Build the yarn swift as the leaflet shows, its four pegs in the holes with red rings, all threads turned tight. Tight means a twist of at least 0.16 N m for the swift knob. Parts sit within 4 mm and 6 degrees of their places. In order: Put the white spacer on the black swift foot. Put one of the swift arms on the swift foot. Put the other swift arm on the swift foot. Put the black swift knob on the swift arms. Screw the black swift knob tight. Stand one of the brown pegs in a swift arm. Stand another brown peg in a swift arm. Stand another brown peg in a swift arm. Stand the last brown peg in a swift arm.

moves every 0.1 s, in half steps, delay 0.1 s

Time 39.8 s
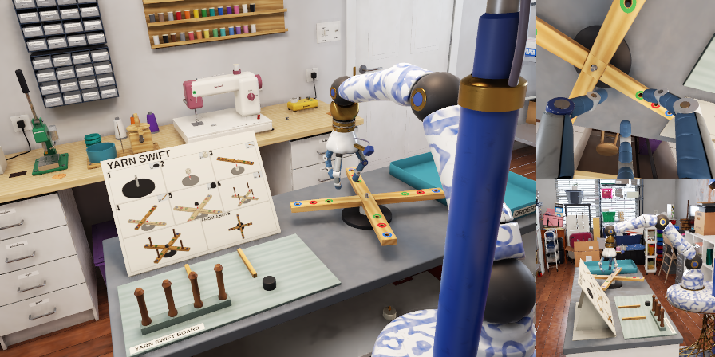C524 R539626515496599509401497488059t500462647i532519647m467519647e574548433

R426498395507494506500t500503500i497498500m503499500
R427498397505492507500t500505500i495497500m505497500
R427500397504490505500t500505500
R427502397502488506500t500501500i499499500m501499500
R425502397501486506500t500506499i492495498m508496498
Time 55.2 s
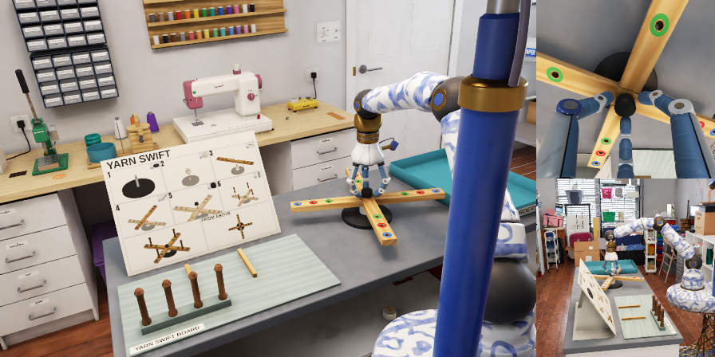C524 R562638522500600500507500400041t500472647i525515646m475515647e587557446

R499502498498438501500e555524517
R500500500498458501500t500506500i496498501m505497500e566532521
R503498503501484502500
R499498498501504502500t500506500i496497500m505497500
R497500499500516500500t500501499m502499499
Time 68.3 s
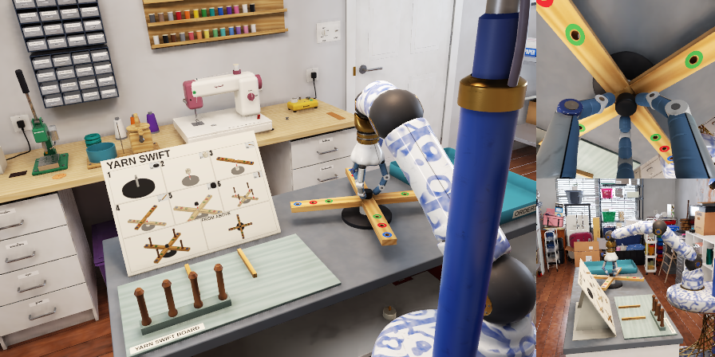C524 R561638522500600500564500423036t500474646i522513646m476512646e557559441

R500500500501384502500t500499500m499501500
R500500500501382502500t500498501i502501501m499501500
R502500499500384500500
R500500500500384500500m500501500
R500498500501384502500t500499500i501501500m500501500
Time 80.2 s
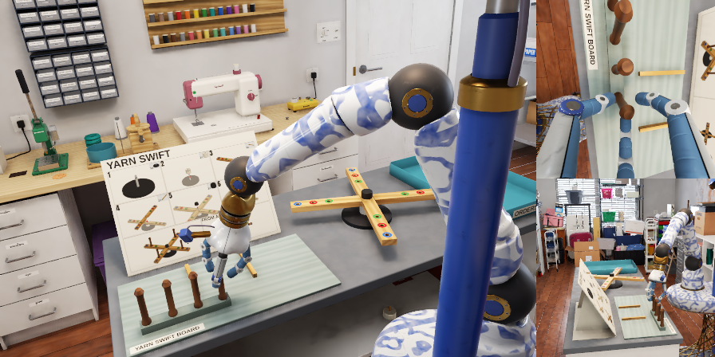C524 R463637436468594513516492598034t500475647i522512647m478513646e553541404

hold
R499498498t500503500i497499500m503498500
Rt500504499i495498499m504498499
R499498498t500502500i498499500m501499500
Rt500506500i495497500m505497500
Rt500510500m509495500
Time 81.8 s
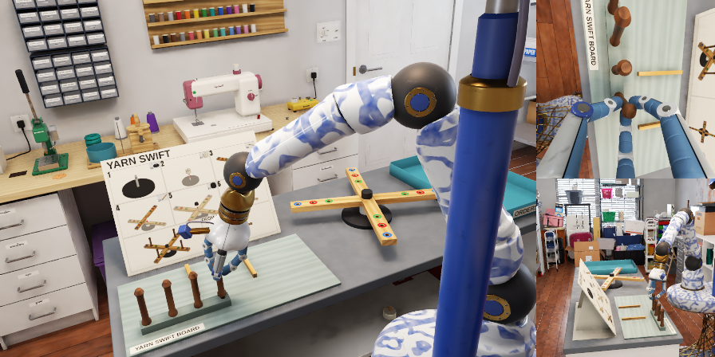C524 R464629436468594513516492598009t500487646i512507646m490506646e555540403

R545416528500512500500t500508496
R577438547497520499500i490494495m510493494
R600470564497528499500t500509495i489493494m512493493
R609490570497530499500t500511494i488492492m514492491
R611496570497530497500i487492492m514491491
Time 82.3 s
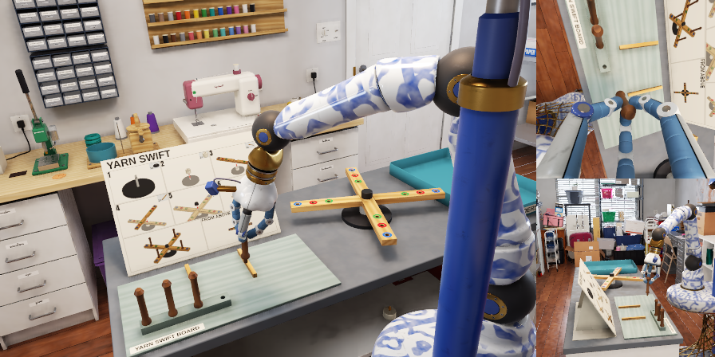C524 R487618451471594518537494593009t500487646i512507645m490506646e570535398

R612496571498532496500
R612496571498532496500
R612496571499532498500
R612496571499532498500
R612496571498532496500
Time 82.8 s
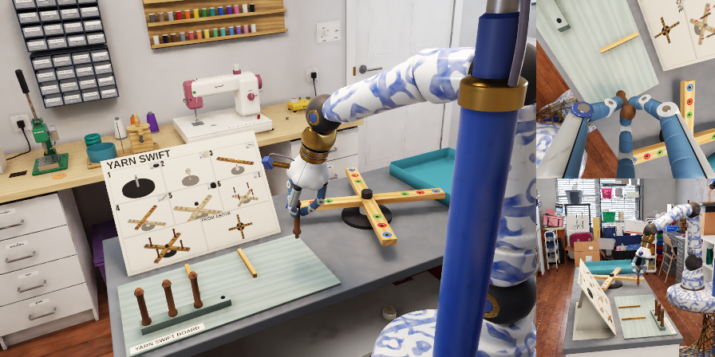C524 R515617468477595523560494580009t500487646i511507645m490506646e579534393

R610496572498532496500
R610496572498532496500
R610494572499532498500
R610496572499532498500
R610496572498530496500
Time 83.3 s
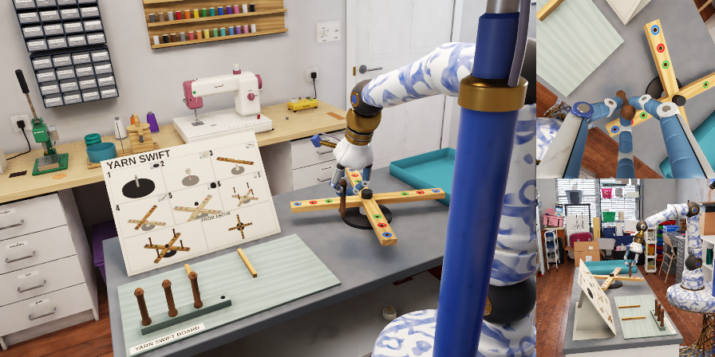C524 R545616487486595527580495560009t500487646i511507645m490506646e581534397

R611494574498530496500
R611496574499532498500
R610496572499532498500
R610494572499532498500
R610494572498532496500t500511494i488492493m514490491
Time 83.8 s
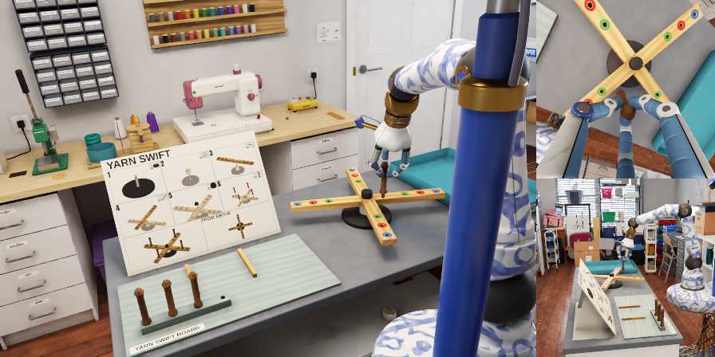C524 R575615507495596527594495535009t500487646i511507645m490506646e579537410

R607496571498530496500
R602504569501528497500
R592514561501526497500
R561530539501518497500
R525538517
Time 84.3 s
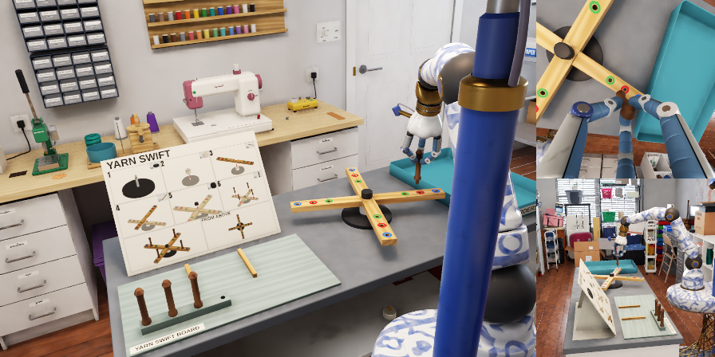C524 R600618523503597526599494512009t500487646i512506645m490506646e580543427

R504526505502502499500
R500510500t500510495i490494494m511491492
Rt500508496i493495496m509493494
hold
hold
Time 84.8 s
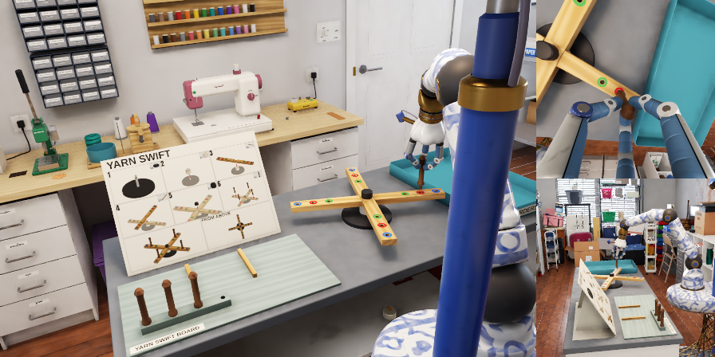C524 R600621523503596526599494511009t500487646i512507646m490505646e580544428

hold
R500506500
R502514499
R502518499
R500518500
R498518501
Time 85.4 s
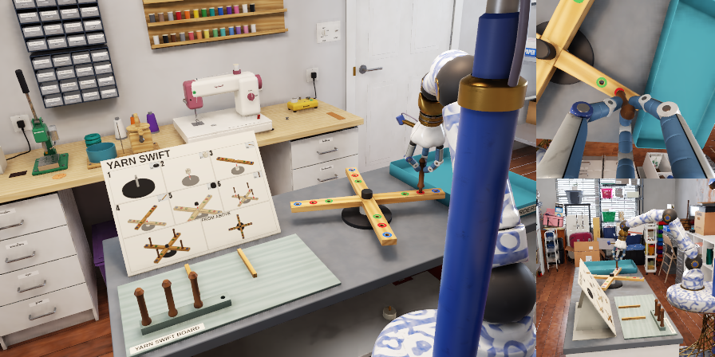C524 R601624523503596526599494511009t500487646i512506646m490505646e580544429

R499516503
R500512504
R501510506
hold
R499502503
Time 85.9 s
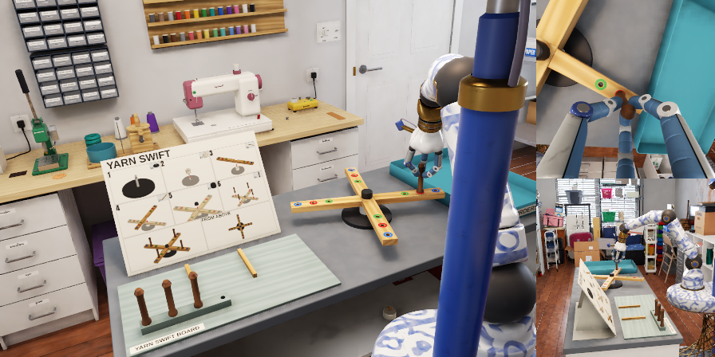C524 R601628524503596526599494511009t500487646i512506646m490505646e580545431

hold
hold
R501500502m509492494
R501500506
R499500513
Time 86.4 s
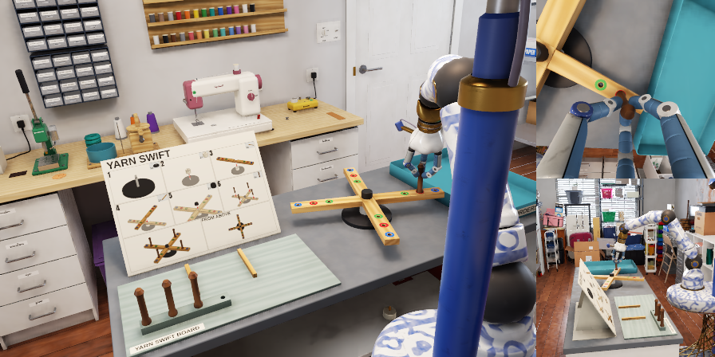C524 R601628524503596526599494511009t500487646i512506646m490505646e580546431

R497500519
R495498524
R495500528
R493500529
R492500527
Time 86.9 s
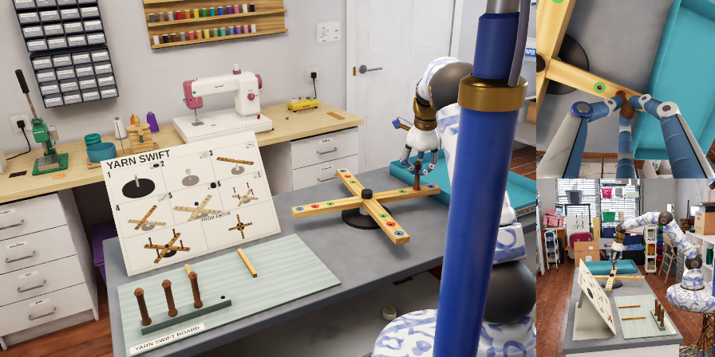C524 R599628531503596526599494511009t500487646i512506646m490505646e580549437

R493498525
R494498522
R496500515
R497500508
hold
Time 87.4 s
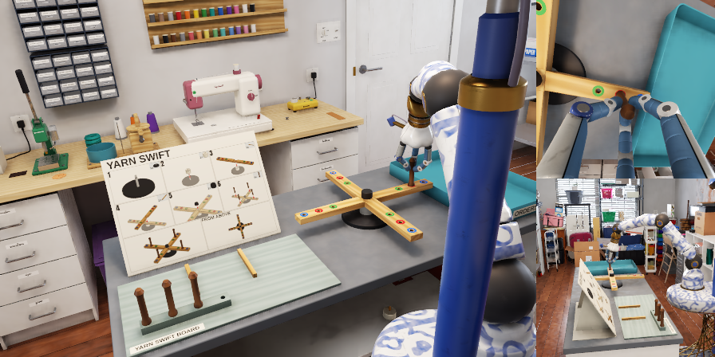C524 R598628536503596526599494511009t500487646i512506646m490505646e579552441

hold
Ri494495497m509492494
hold
Rt500507497i495496498m507494496
R500498500t500502499i498499499m502498499
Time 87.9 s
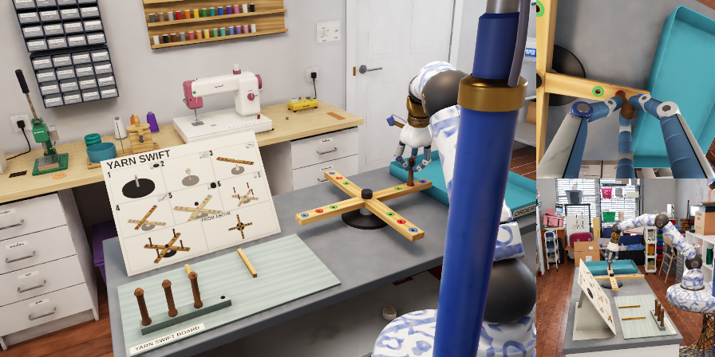C524 R598628536503596526599494511010t500486646i513506646m490505646e579552441

Rt500499500i500500499m499500500
R500496500t500499500i501501500m499501500
R500496500t500498500i502501500m498501500
R500496500t500498500i502501500
Rt500494500i505503500m494504500
R500496500t500492500i507505500m491506500
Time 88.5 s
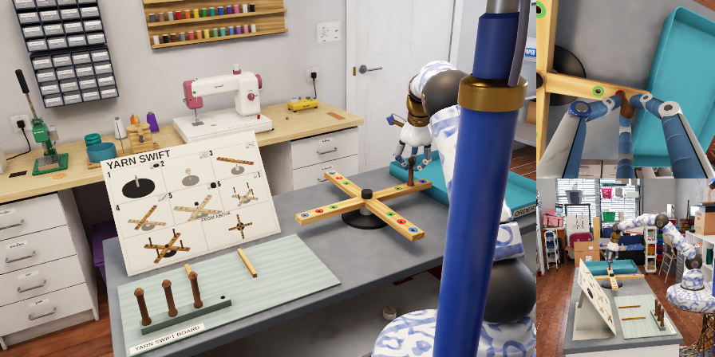C524 R598627536503596526599494511015t500483646i515508646m488507646e579552440

R500494500t500493500m491505500
R500488500
R500480500t500498500
R500464500
R497448497
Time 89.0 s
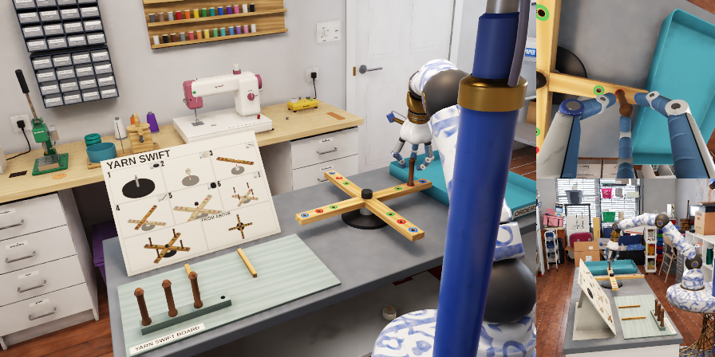C524 R598624536503596526599494511033t500475646i521512646m478512646e579552440

R473444477500492500500m500501500
R441450456501484502500
R416470436501480502500
R403492427500476500500
R395502424500474500500
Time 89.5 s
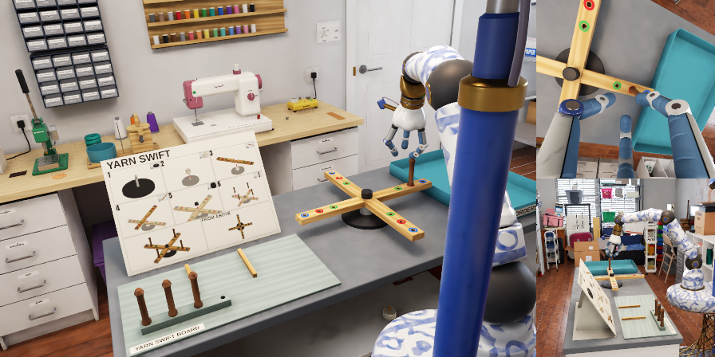C524 R584613526499596528597494522034t500475646i521513646m478513646e576543425

R395502424501474502500
R397502425501474502500
R397502425501472502500
R397502423501472502500
R397500423501474502500
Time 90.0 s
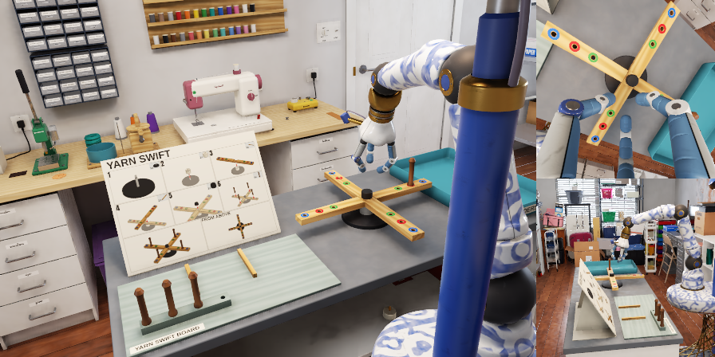C524 R555613506492595529589494545034t500475646i521513646m478513646e576536407

R397500425500474500500
R396502425498474501500
R396502425499474503500
R397502425501472502500
R397502425501472502500
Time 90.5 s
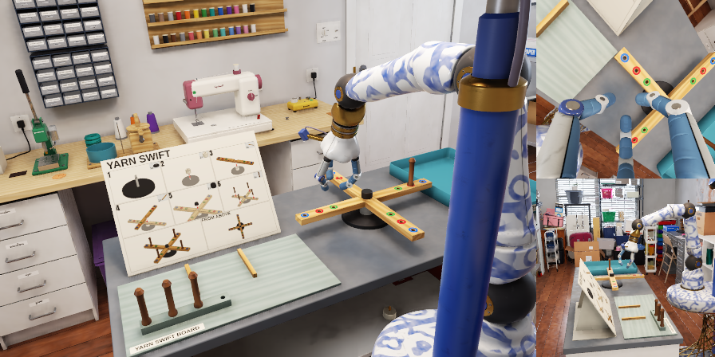C524 R527614485485595527575494565034t500475646i521513646m478513646e577535399

R396502425499472503500
R396502425499472503500
R397502425502472504500
R396502425502472504500
R396502425499470503500
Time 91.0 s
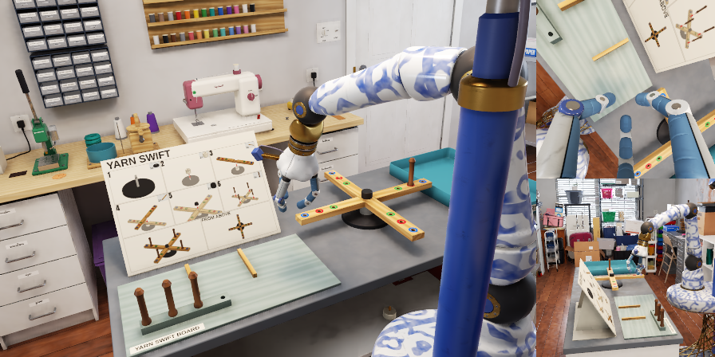C524 R495614463476594523554493584034t500475646i521513646m478513646e572535398

R396504425499470503500
R396502427502472504500
R396502427502472504500
R396504425499472503500e444516507
R398508426499472503500
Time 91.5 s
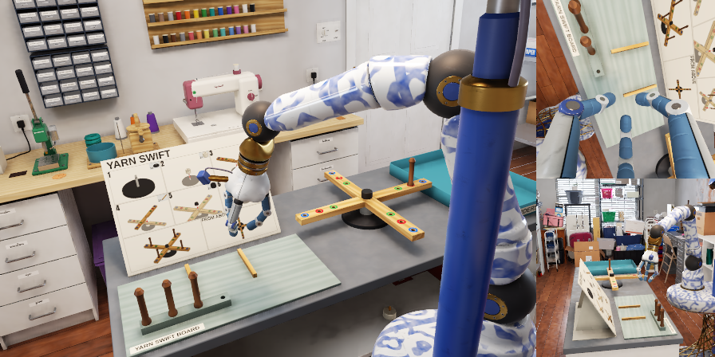C524 R470615444470594517533494594034t500475646i521513646m478513646e560538401

R404514430502472504500
R430536450502480504500
R459560472499488503500
R482570488
R495568498
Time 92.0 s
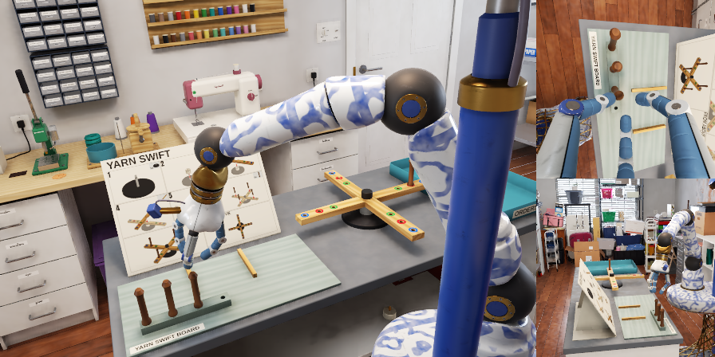C524 R451625430467594511515494599034t500475646i521513646m478513646e547544403

R501558502
R503548501
R503528501
hold
hold
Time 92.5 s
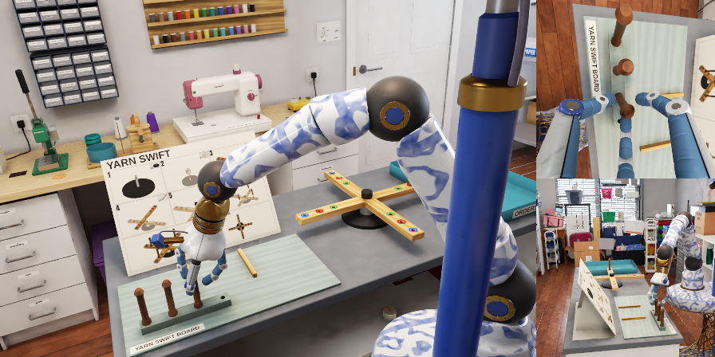C524 R451637430466594510515494599034t500475646i521513646m478513646e544545404

hold
Rt500502500i499499500m502499500
R501498497
Rt500506498i493496497m507496497
Rt500504500i497498500m503498500
Rt500508501i494496501m506496501
Rt500508501i493496502m507496502
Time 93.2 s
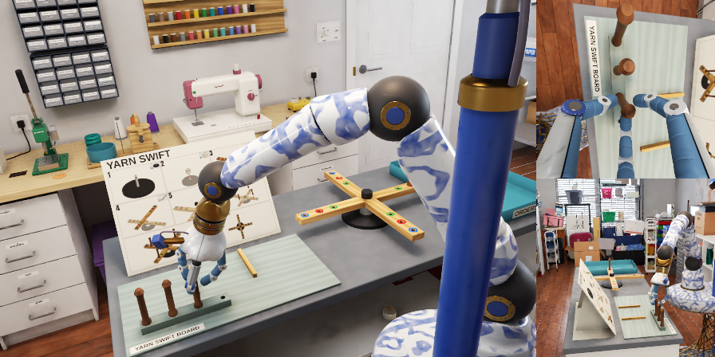C524 R451637430466594510515494599024t500480646i517510645m483510645e545545404

Rt500503499i496498499m504497499
Rt500502500i499500500m501499500
Ri499500500m501499500
Rt500506498i493496497m507496497
Rt500510495i487492493m514492493
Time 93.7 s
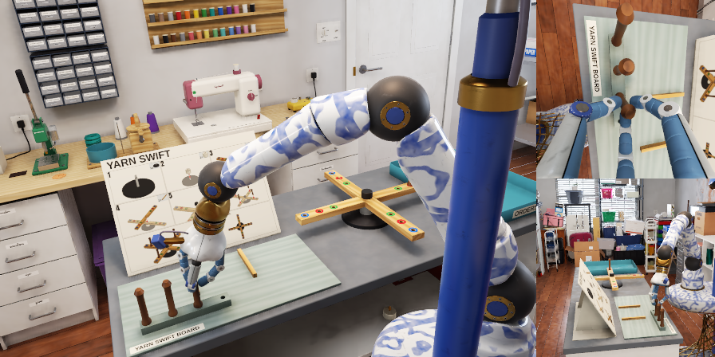C524 R451637430466594510515494599014t500486647i513508646m487507647e545545404

R500496500t500513493i484490490m517491490
R500474500i485491491m515491491
R502448504
R515426520500504500500
R531416541500510500500i486492492
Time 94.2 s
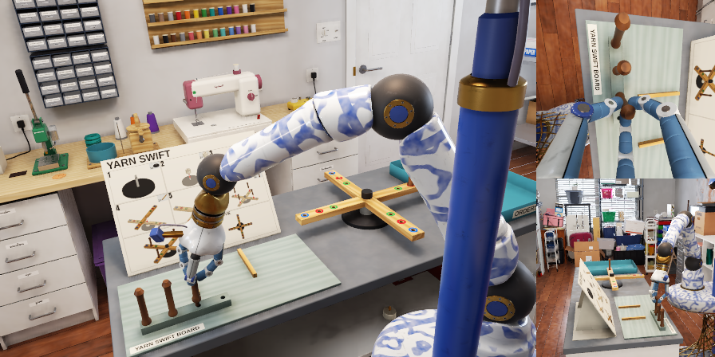C524 R451629431466593511515494599009t500487646i511506645m489506646e548543403

R554438568499516498500
R569470590499522498500
R577490602497524499500
R578494604497524499500
R578496605499526498500
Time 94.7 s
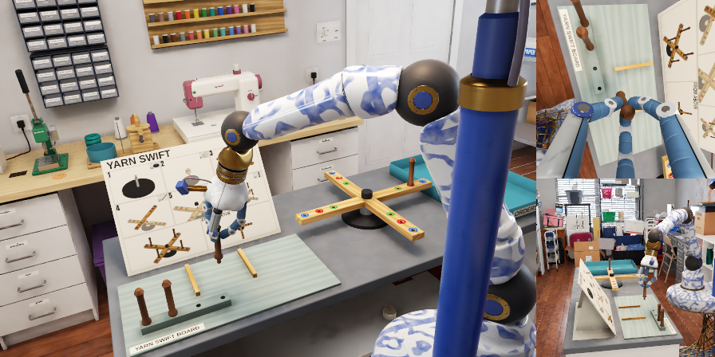C524 R468618452469594515532496595009t500487646i511506645m489506646e558540405

R578494604499526498500
R579494601498526496500
R578496604498524496500
R578496604499524498500
R578494604499526498500
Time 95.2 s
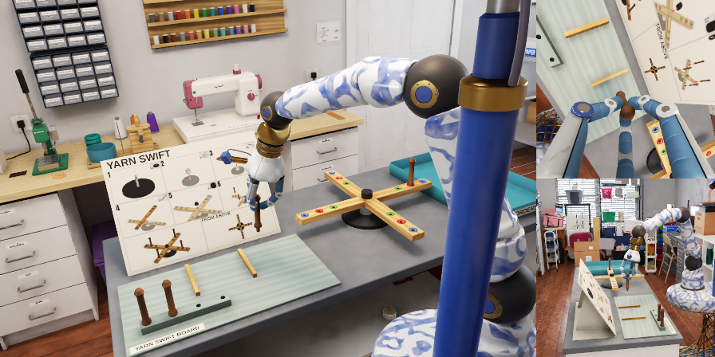C524 R489617481475595520553496585009t500487646i511506645m489506646e561540412

R577494602499526498500
R575496603499524498500
R578496604501524497500
R578494604501526497500
R578494604499526498500
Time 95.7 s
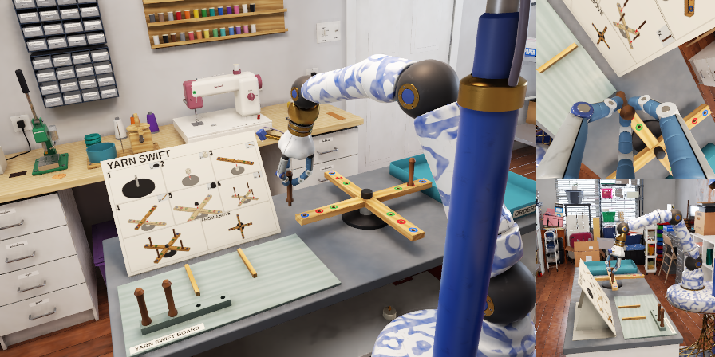C524 R511616509481595524571496570009t500487646i511506645m489506646e561545424

R578494605499524498500
R578494605499524498500
R576494604501526497500
R576496604501524497500i487491492m514491491
R576496604502524499500
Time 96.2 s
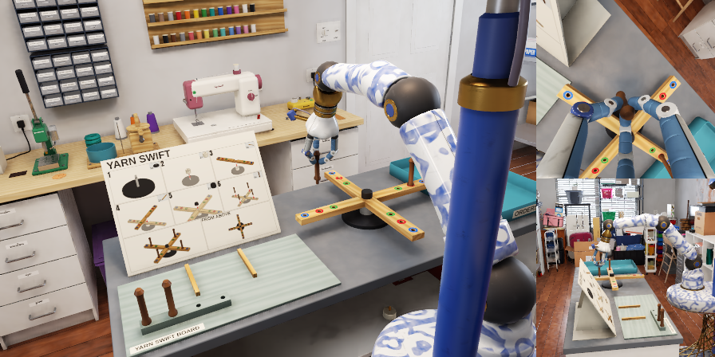C524 R532614536489596526585496552009t500487646i511506645m489506646e562559444

R571504598507524501500
R561514585514520503500
R538528553512512502500
R517538525504506500500
R504528509499502498500
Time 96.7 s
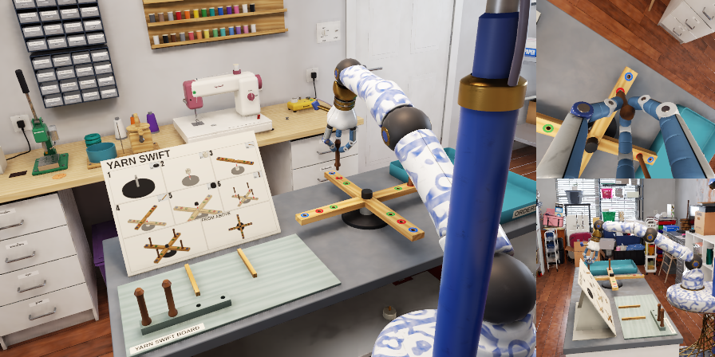C524 R548619557492594532593495537009t500487646i511506645m489506646e566574457

hold
hold
R499498498
hold
hold
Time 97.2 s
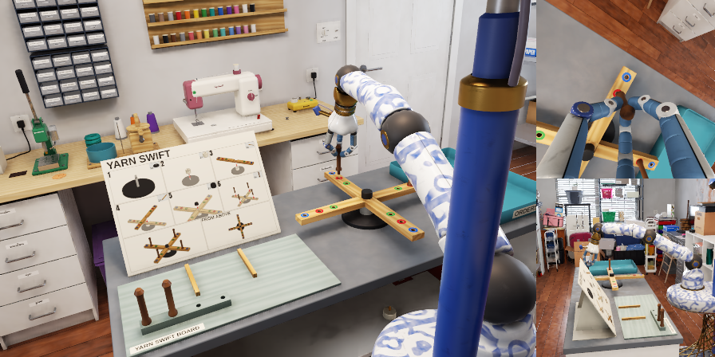C524 R548621557493595532593494536009t500487646i511506645m489506646e566575458

R500500500
Re501486497
Re500474496
R502500499e498468494
Rm514490490e498466494
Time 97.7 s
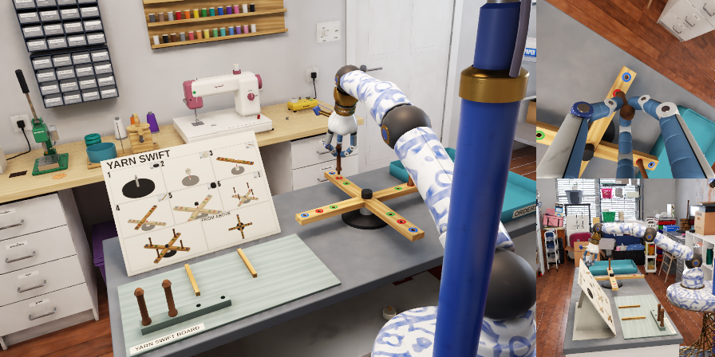C524 R548621557493595532593494536009t500487646i511506645m489506646e565570457

Re498462494
Re498458496
Re497458497
Re497458499
Re497458499
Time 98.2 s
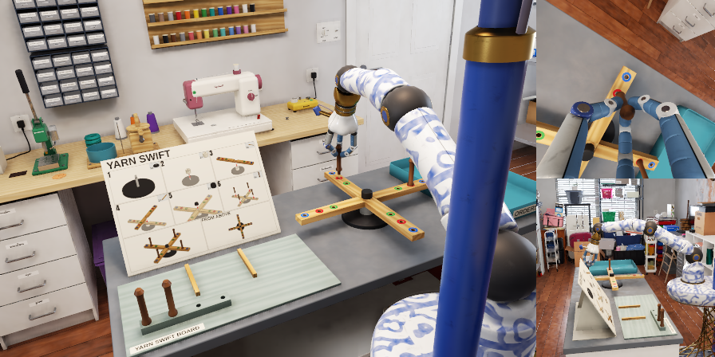C524 R548621557493595532593494536009t500487646i511506645m489506646e565560457

Re498460501
Re498462501
Re498466501
Re498470501
R500498500e499474503
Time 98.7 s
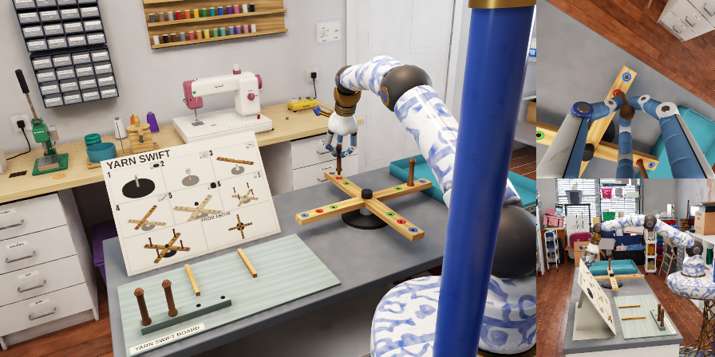C524 R548621558493595532593494536009t500487646i511506645m489506646e564550457

Re499480503
R500498500
Re500490500
hold
hold
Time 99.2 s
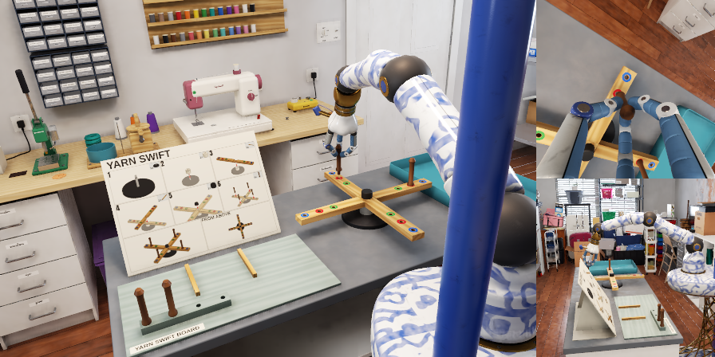C524 R548621557493595532593494536009t500487646i511506645m489506646e564547458

hold
hold
R500500500498500501500
R500502500496500500500
R500504500494500501500
